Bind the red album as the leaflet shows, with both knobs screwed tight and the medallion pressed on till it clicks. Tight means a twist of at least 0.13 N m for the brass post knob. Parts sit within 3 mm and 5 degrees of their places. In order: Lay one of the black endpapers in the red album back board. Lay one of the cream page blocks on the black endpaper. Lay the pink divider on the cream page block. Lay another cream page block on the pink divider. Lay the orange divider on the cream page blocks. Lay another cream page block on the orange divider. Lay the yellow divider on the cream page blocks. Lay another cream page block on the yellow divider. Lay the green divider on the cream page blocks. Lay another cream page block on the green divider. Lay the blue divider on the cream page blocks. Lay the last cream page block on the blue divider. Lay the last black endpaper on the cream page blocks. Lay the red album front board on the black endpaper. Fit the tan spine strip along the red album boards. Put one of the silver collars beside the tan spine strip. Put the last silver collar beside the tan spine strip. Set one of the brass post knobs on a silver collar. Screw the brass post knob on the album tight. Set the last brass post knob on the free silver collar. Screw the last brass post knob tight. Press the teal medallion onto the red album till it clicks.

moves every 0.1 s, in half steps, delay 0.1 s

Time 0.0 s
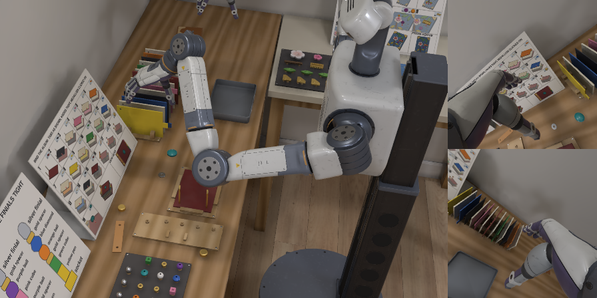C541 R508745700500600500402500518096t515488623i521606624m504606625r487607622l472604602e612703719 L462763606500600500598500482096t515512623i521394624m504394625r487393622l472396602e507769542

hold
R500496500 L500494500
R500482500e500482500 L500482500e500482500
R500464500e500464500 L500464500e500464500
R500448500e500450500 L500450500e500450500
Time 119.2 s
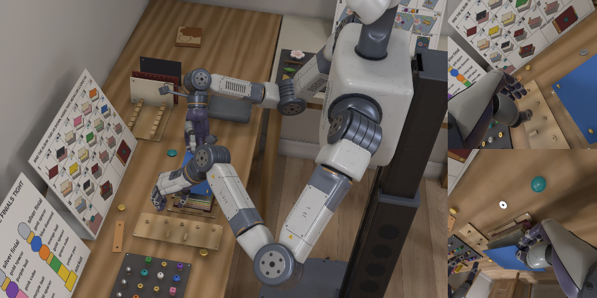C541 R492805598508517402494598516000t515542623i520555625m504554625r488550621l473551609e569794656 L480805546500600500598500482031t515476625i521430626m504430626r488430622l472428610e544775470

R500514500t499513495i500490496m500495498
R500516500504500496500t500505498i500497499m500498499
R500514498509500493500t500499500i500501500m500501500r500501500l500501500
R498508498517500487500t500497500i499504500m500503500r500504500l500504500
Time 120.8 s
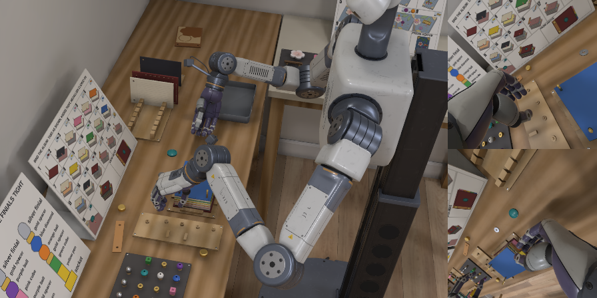C541 R494800622473524407481594530010t515535625i521559625m504559625r488560622l473562609e587791675 L480805546500600500598500482031t515476625i521430626m504430626r488430622l472428610e544775470

R510488545504544547500
R508488547506544545500
R506490547510544543500
R502496552521542536500
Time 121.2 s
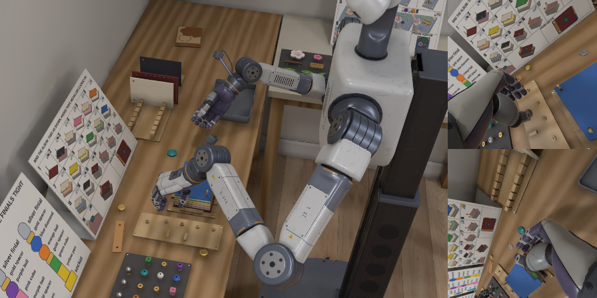C541 R495797631442514420463583541010t515534625i521559625m504559625r488560622l473562609e608795672 L480805546500600500598500482031t515476625i521430626m504430626r488430622l472428610e544775470

R499502556532544529500
R495504560538546525500
R495506560540546524500
R493508558540546522500e518520409
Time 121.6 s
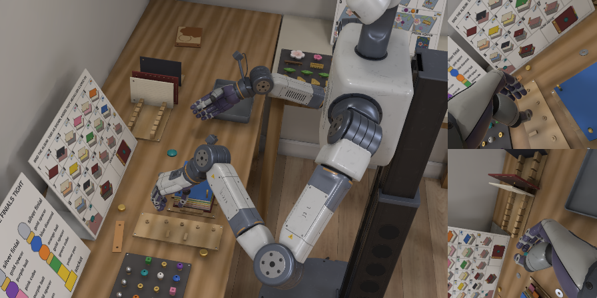C541 R494797644419514443463564568010t515534625i521559625m504559625r488560622l473562609e620799658 L480805546500600500598500482031t515476625i521430626m504430626r488430622l472428610e544775470

R491510559540548520500e506514424
R487512559541548516500e491512437
R483518559541548510500e473514437
R477520558542550506500e455514442
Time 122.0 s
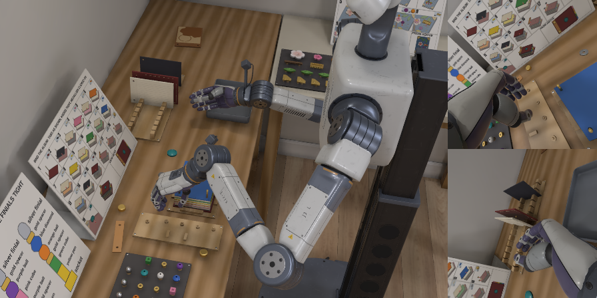C541 R492799657404515475482538591010t515534625i521559625m504559625r488560622l473562609e622802643 L480805546500600500598500482031t515476625i521430626m504430626r488430622l472428610e544775470

R471522558540552501500e439514435
R467524555538550499500e428510454
R465524553536546499500e423506487
R466518543530536499500e430502522
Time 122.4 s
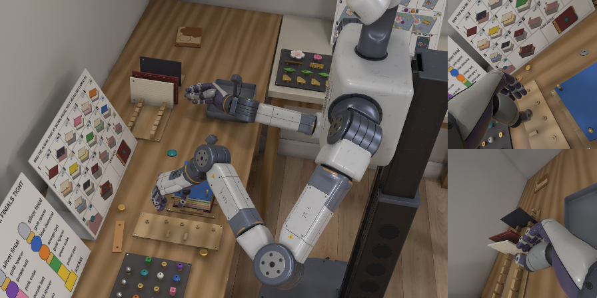C541 R486803670402516511513511599010t515534625i521559625m504559625r488560622l473562609e613805633 L480805546500600500598500482031t515476625i521430626m504430626r488430622l472428610e544775470

R471510534522526500500e443500535
R482504521e466500527
R493502507504506500500e485500511
hold
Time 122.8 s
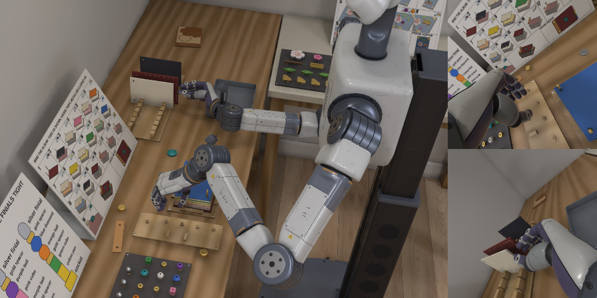C541 R482805676405513527527499596010t515534625i521559625m504559625r488560622l473562609e602805638 L480805546500600500598500482031t515476625i521430626m504430626r488430622l472428610e544775470

hold
hold
R490502501
R480502504
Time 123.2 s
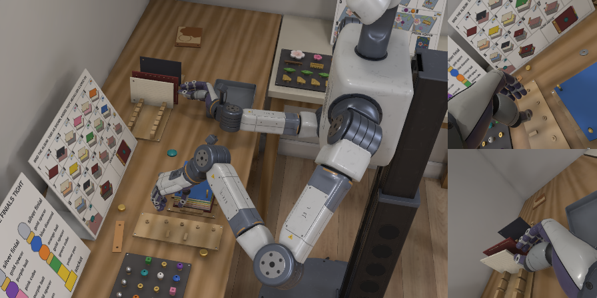C541 R482805676405513528528498596010t515534625i521559625m504559625r488560622l473562609e601805638 L480805546500600500598500482031t515476625i521430626m504430626r488430622l472428610e544775470

R467502505
R463504507
R465502507
R473502506t500501500r500498500l500498500
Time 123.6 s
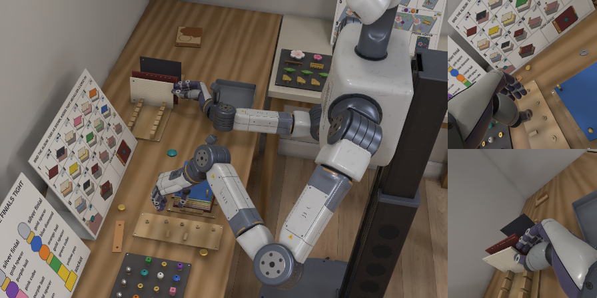C541 R476806677405513528528498596010t515534625i521559625m504559625r488560622l473562609e596804638 L480805546500600500598500482031t515476625i521430626m504430626r488430622l472428610e544775470

R484502503t500506498i500497499m500499500
Rt501512496i500494498m500498499r500494500l500494500
Rt502518493i500491496m500496498
Rt502521491i500489496m500495498
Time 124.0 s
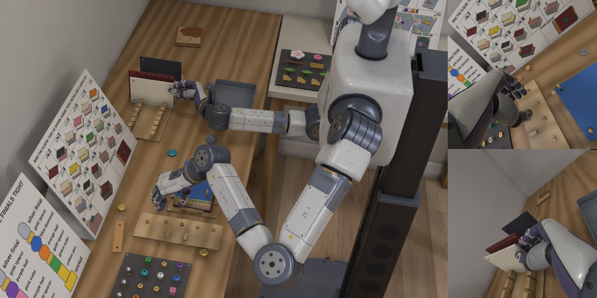C541 R473806678405513528528498596002t516540623i521556625m504557624r487556622l473558609e592804639 L480805546500600500598500482031t515476625i521430626m504430626r488430622l472428610e544775470

Rm500495498r501495498
R500498500t502518492i499489496r501494497
R500492500t502518492i499488495l500499500
R500480500
R506448499t502519492e504500504
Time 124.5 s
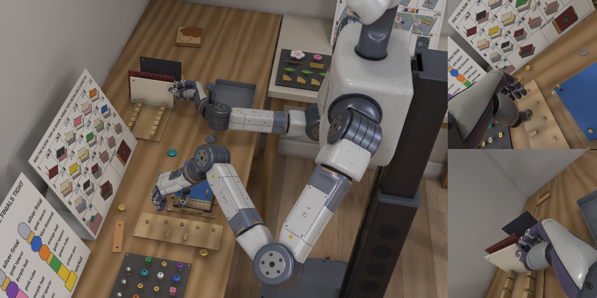C541 R473806678405514528528498596000t516541622i521556625m504556624r488555622l473556609e592804639 L480805546500600500598500482031t515476625i521430626m504430626r488430622l472428610e544775470

R512414497e505496533
R524382496e504490573
R531368493498498500500i499487495r500498499e497484584
R533378485492492499500e497488558
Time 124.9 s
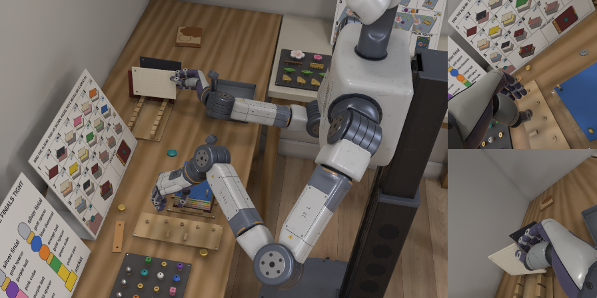C541 R476788677405513528528498596000t516541623i521556625m504555624r488553621l473555609e593803649 L480805546500600500598500482031t515476625i521430626m504430626r488430622l472428610e544775470

R530400472482486500500e500494524
R524442454470474501500
R519474439458464500500
R516496431452458500500
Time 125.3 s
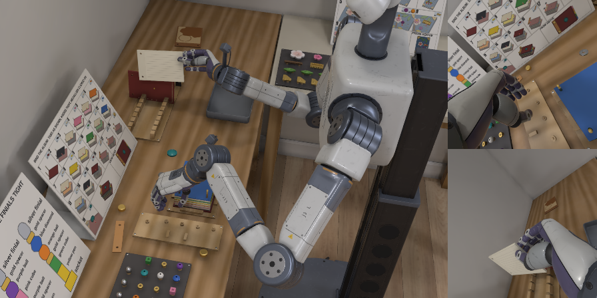C541 R481772672403516517519509598000t516542623i521557625m504555624r487554621l473555609e593802652 L480805546500600500598500482031t515476625i521430626m504430626r488430622l472428610e544775470

R516502431450456500500e527500512
R514504431450456498500e524498522
R514506433450456494500e518494528
R512508435451456486500e503492530
